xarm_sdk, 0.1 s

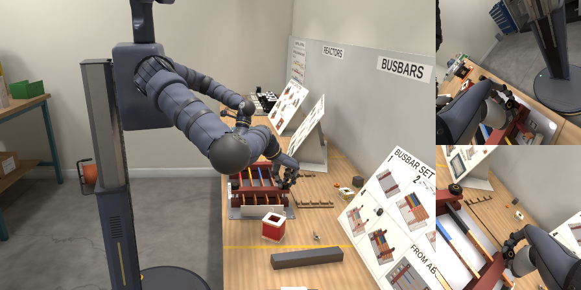R 481 -223 937, 0 0 -100, 100 7 0, 14, tips 6 31 123, 24 52 123, 7 67 126, -10 43 56, -22 42 51. L 372 27 938, 1 -2 -100, 65 76 -1, 12, tips 22 -35 123, 28 -67 125, 1 -57 124, -10 -43 56, -22 -42 51. Base. Camera 22 -1133 1464, 22 91 -36, 97 -24 -1
right.set_servo_cartesian([481.2, -222.8, 937.3, -179.9, -0.3, 94.1])
right.set_gripper_position(124)
right.move_thumb(5.9, 30.5, 123.0)
right.move_index(23.7, 52.3, 122.8)
right.move_middle(6.6, 66.8, 125.7)
right.move_ring(-9.9, 42.8, 55.6)
right.move_little(-21.9, 41.9, 50.6)
left.set_servo_cartesian([372.3, 26.9, 938.1, -179.6, 1.0, 139.2])
left.set_gripper_position(102)
left.move_thumb(22.4, -35.5, 122.8)
left.move_index(28.0, -67.1, 125.2)
left.move_middle(1.4, -56.8, 123.7)
left.move_ring(-10.1, -43.2, 55.9)
left.move_little(-22.1, -41.7, 50.7)
base.move(0.0, 0.0, 0.0)

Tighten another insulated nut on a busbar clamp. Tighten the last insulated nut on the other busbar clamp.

right.set_servo_cartesian([482.5, -227.3, 939.1, -180.0, 0.1, 92.8])
right.set_gripper_position(12)
right.move_thumb(5.9, 29.5, 123.0)
right.move_index(23.7, 53.3, 122.8)
right.move_middle(7.6, 66.8, 125.7)
right.move_ring(-10.0, 43.0, 55.2)
right.move_little(-21.5, 41.9, 50.6)
left.set_servo_cartesian([365.9, 25.4, 939.9, -179.8, 0.1, 138.5])
left.set_gripper_position(4)
left.move_thumb(22.4, -34.5, 122.9)
left.move_index(29.0, -67.1, 125.2)
left.move_middle(1.4, -57.8, 123.7)
left.move_ring(-10.2, -43.4, 55.8)
left.move_little(-21.4, -41.9, 51.4)
